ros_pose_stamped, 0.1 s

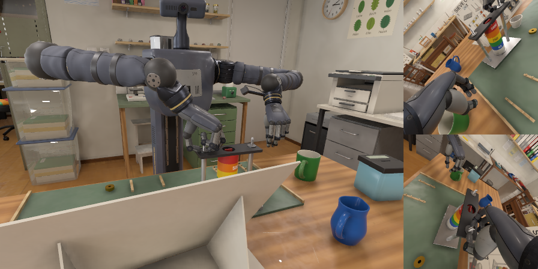R 529 -193 184, -1 1 -100, 47 88 0, 8, tips 17 30 107, 18 62 108, 6 44 68, -10 41 61, -22 41 55. L 473 127 140, 0 0 -100, -86 52 0, 11, tips 15 -34 124, 24 -60 126, 6 -60 126, -10 -40 66, -21 -39 59. Base. Camera 977 -500 411, -79 53 -31, 55 84 2
right_pose: {position: {x: 0.5293, y: -0.1929, z: 0.1841}, orientation: {x: -0.244, y: -0.970, z: -0.003, w: 0.007}}
right_gripper: {position: 0.0081}
right_thumb: {thumb_x: 0.0173, thumb_y: 0.0298, thumb_z: 0.1069}
right_index: {index_x: 0.0178, index_y: 0.0622, index_z: 0.1076}
right_middle: {middle_x: 0.0065, middle_y: 0.0437, middle_z: 0.0675}
right_ring: {ring_x: -0.0101, ring_y: 0.0408, ring_z: 0.0607}
right_little: {little_x: -0.0218, little_y: 0.0406, little_z: 0.0548}
left_pose: {position: {x: 0.4732, y: 0.1266, z: 0.1405}, orientation: {x: -0.492, y: 0.871, z: -0.002, w: 0.000}}
left_gripper: {position: 0.0109}
left_thumb: {thumb_x: 0.0152, thumb_y: -0.0342, thumb_z: 0.1245}
left_index: {index_x: 0.0237, index_y: -0.0601, index_z: 0.1257}
left_middle: {middle_x: 0.0064, middle_y: -0.0602, middle_z: 0.1256}
left_ring: {ring_x: -0.0096, ring_y: -0.0402, ring_z: 0.0662}
left_little: {little_x: -0.0212, little_y: -0.0394, little_z: 0.0594}
base: {forward: 0.0000, left: 0.0000, turn_left: 0.000}

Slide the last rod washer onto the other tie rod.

right_pose: {position: {x: 0.5294, y: -0.1929, z: 0.1835}, orientation: {x: -0.244, y: -0.970, z: -0.003, w: 0.007}}
right_gripper: {position: 0.0090}
right_thumb: {thumb_x: 0.0172, thumb_y: 0.0284, thumb_z: 0.1069}
right_index: {index_x: 0.0178, index_y: 0.0623, index_z: 0.1076}
right_middle: {middle_x: 0.0065, middle_y: 0.0437, middle_z: 0.0668}
right_ring: {ring_x: -0.0102, ring_y: 0.0409, ring_z: 0.0608}
right_little: {little_x: -0.0214, little_y: 0.0406, little_z: 0.0548}
left_pose: {position: {x: 0.4731, y: 0.1267, z: 0.1403}, orientation: {x: -0.492, y: 0.871, z: -0.002, w: 0.000}}
left_thumb: {thumb_x: 0.0152, thumb_y: -0.0343, thumb_z: 0.1245}
left_middle: {middle_x: 0.0064, middle_y: -0.0603, middle_z: 0.1256}
left_ring: {ring_x: -0.0096, ring_y: -0.0401, ring_z: 0.0662}
left_little: {little_x: -0.0210, little_y: -0.0393, little_z: 0.0594}
base: {forward: 0.0001, left: 0.0000, turn_left: 0.000}
